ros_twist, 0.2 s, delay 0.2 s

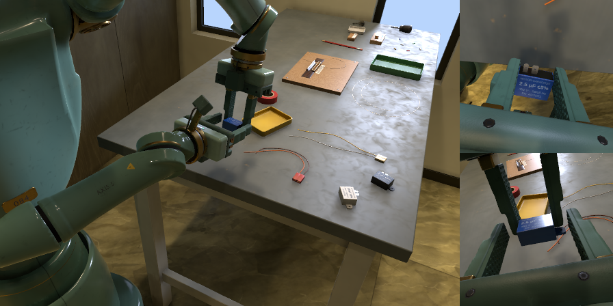R 339 375 914, -4 98 -17, 100 4 0, 66. L 337 398 911, 2 -20 -98, 100 5 1, 37. Camera 728 -144 1322, -48 64 -60, 78 62 3

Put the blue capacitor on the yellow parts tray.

right_twist: {linear: {x: 0.004, y: -0.170, z: 0.033}, angular: {x: 0.00, y: 0.00, z: 0.00}}
right_gripper: {position: 0.066}
left_twist: {linear: {x: -0.043, y: 0.218, z: -0.040}, angular: {x: 0.23, y: 0.00, z: -0.26}}
left_gripper: {position: 0.027}
